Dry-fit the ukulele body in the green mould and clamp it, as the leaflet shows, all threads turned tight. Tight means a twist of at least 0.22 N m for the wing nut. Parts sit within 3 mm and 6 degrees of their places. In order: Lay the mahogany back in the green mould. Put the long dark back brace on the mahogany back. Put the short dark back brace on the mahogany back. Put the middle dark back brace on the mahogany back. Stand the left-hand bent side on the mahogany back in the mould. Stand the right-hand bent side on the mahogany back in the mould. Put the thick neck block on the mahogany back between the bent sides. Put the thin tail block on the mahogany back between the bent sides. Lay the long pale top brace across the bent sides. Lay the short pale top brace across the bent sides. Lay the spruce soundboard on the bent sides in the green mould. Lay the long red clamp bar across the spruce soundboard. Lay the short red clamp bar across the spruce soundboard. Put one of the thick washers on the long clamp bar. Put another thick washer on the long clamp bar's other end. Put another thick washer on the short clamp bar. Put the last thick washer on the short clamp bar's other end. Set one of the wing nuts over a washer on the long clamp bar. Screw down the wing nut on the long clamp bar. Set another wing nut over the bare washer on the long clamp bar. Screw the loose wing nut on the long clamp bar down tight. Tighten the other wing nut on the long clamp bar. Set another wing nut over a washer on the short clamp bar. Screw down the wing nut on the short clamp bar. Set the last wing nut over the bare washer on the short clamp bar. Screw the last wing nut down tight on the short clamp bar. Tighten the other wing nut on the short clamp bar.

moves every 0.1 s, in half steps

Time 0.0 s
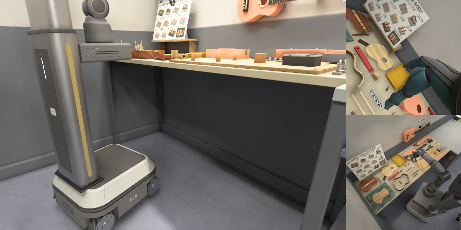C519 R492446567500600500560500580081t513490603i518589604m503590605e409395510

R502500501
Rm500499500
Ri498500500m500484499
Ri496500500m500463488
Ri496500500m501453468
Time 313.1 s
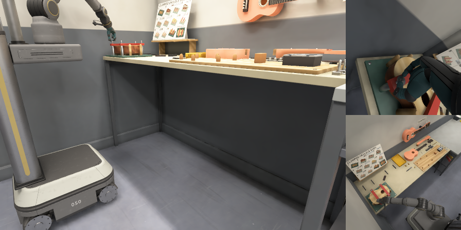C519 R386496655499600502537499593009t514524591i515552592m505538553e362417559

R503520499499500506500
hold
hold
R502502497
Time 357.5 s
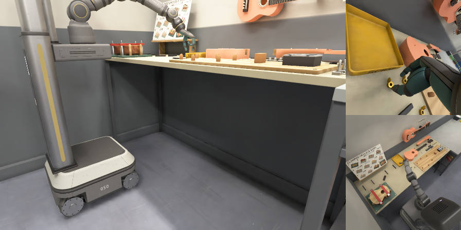C519 R525508573499600500596501472015t513520605i513559606m505537563e428429570

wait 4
R497500501
hold
hold
hold
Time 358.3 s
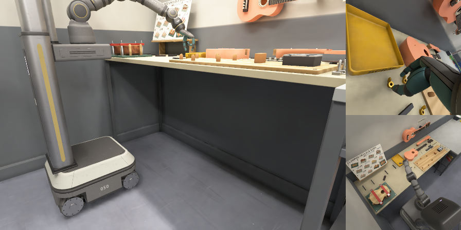C519 R525508573500600500596500472015t513520605i513559606m505537563e428429570

hold
R502510497
R503524495498500499500
R503542495
R502554497
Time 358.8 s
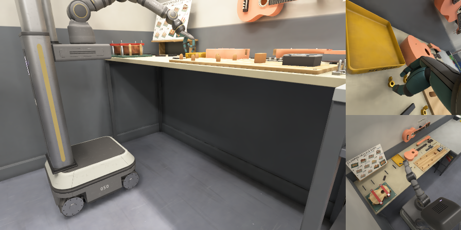C519 R525512573500600500596500472015t513520605i513559606m505537563e429431571

R501552498
R500542500500502500500
R500526500
hold
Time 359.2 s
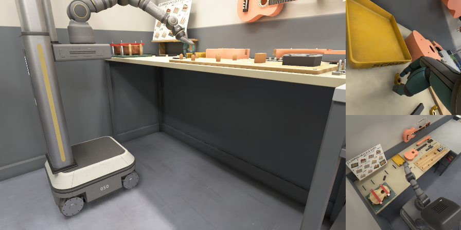C519 R525519572500600499596500472015t513520605i513559606m505537563e430435572

hold
hold
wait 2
Rt500506500i500494500
hold
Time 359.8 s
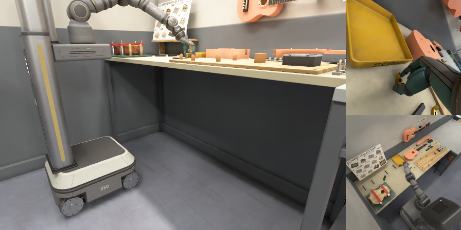C519 R525519572500600499596500471012t513522605i513557606m505537563e430436572

R500502500t500506500i500493500
Rt500505500i501492500
Rt500505500i501492500
Rt500505500i501491499
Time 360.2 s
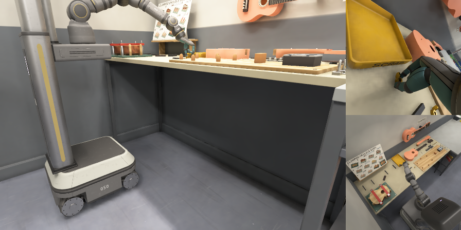C519 R525519572500600499596499471004t513527605i513552607m505537563e430436572

R500504500t500503499i501492498
Rt501508497i502488496m500500498
Rt501514495i502484494m500500497
Rt501515495i502485494
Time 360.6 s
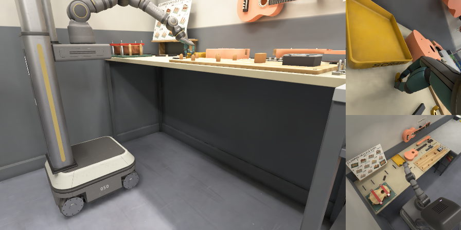C519 R526519572500600499596499471003t513527605i513549606m505537560e430436572

Rm500500497
hold
Rm500500497
hold
hold
Rm500500498
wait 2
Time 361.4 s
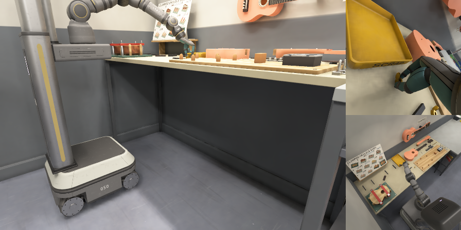C519 R526519572500600499596500471003t513528605i513550606m505537556e431436572

Rt502514495m500500498
hold
hold
Rm500501498
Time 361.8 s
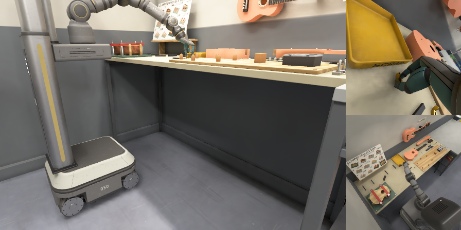C519 R526519572500600499596500471003t513528604i513550606m505537554e431436572

R500498500
R500488500
R500474500
R500458500
R500460500
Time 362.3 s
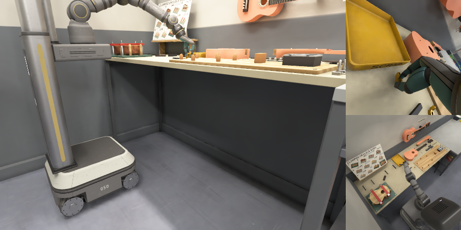C519 R525517572500600499596500471004t513528604i513550606m505538552e430434572

R500472500
hold
hold
hold
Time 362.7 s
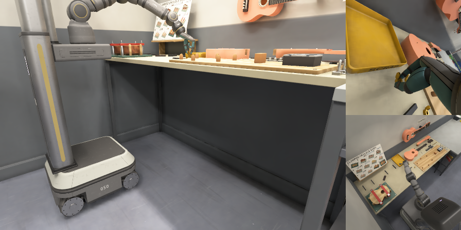C519 R525513573500600499596500471004t513528604i513550606m505538552e429432571

hold
R480486521500494500500
R461476544500488500500
R437466572500480500500
R422462588500476500500
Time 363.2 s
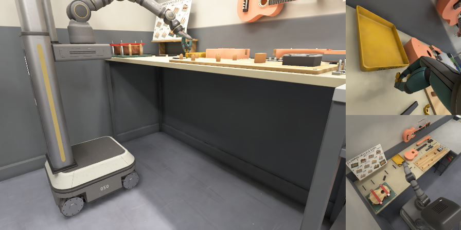C519 R521510578500600499597500476004t513528604i513550606m505538552e425428573

R411464598500474500500
R407468600499472502500
R406472602499472502500
R405474604499470502500
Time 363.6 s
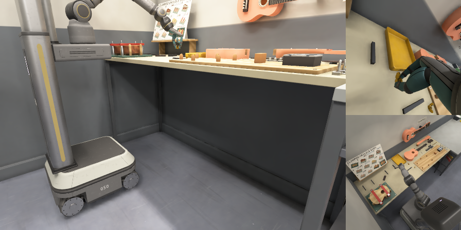C519 R506505594500600499600500492004t513528604i513550606m505538552e414419578

R407474605500470500500
R405476604500472500500
R405476604500472500500
R404478605499472502500
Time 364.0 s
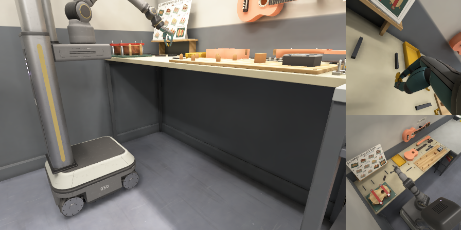C519 R491501612501600499600499508004t513528604i513550606m505538552e403414581

R405478604499472502500
R407476605500472500500
R407476605500470500500
R405476604500470500500
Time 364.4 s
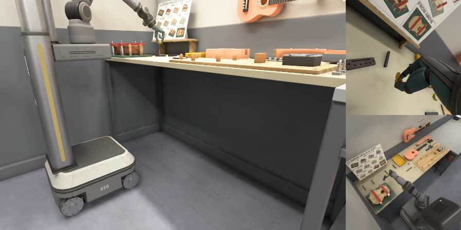C519 R476497629501600498597499524004t513528604i513550606m505538552e394411582

R405478604500470500500
R405478604500472500500
R407476605502472501500
R405478604502472501500
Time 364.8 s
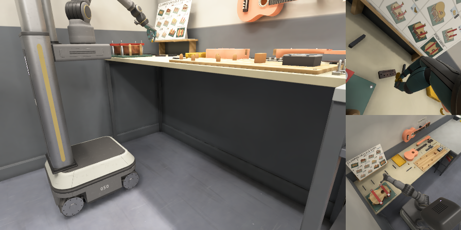C519 R461493646502600498592499539004t513528604i513550606m505538552e388411584

R405478604500470500500
R404480603500470500500
R402482602500470500500
R402482602500472500500
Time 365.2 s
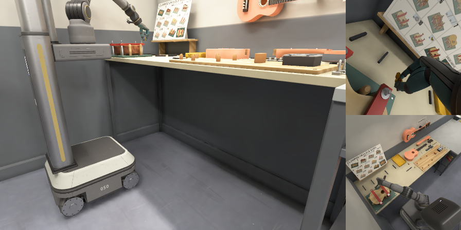C519 R445490663502600499584499554004t513528604i513550606m505538552e384413587

R401486599500472500500
R403490596500472500500
R416494582502476501500
R434496565502480501500
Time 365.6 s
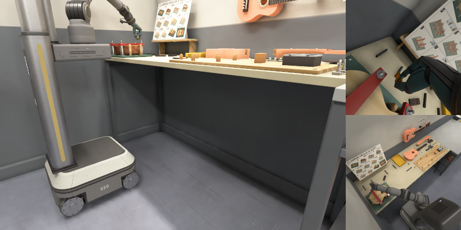C519 R431488678502600498576499565004t513528604i513550606m505538552e382418592

R459498540
R480498521
hold
hold
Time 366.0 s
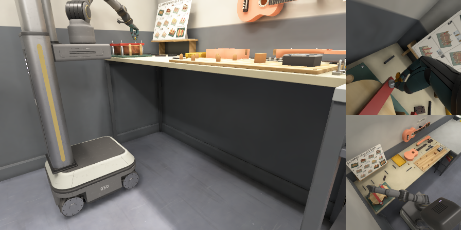C519 R424488685502600499572499570004t513528604i513550606m505538552e381420594

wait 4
R504498498
hold
hold
hold
